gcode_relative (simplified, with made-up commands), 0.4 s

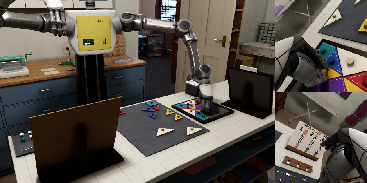R 531 -238 1318, 0 0 -100, 100 0 0, 104, tips 9 -10 133, 25 112 135, 7 113 135, -11 113 131. L 638 505 853, 0 0 -100, -95 31 0, 5, tips 17 -39 135, 27 -61 136, 7 -60 135, -11 -46 60. Base. Camera 1603 -327 1423, -86 37 -35, 39 92 0

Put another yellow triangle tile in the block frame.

T2 G91 G1 X0.3 Y-0.6 Z0.0 A0.0 B0.0 C0.0 S5.7
T2 M100 (thumb) -0.1 11.2 3.3
T2 M100 (index) 1.9 -7.6 2.4
T2 M100 (middle) 0.2 -3.2 1.4
